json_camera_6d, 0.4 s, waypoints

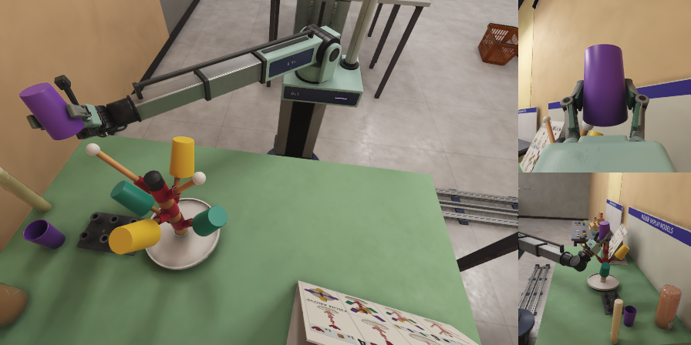R -410 -113 515, 21 15 -96, -93 33 -15, 61. Base. Camera 815, 2 -58 -82
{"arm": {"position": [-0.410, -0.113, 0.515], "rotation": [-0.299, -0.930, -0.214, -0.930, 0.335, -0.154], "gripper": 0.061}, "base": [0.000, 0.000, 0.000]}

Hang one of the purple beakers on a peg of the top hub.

{"arm": {"position": [-0.405, -0.101, 0.495], "rotation": [-0.535, -0.841, -0.080, -0.845, 0.532, 0.056], "gripper": 0.058}, "base": [0.000, 0.000, 0.000]}
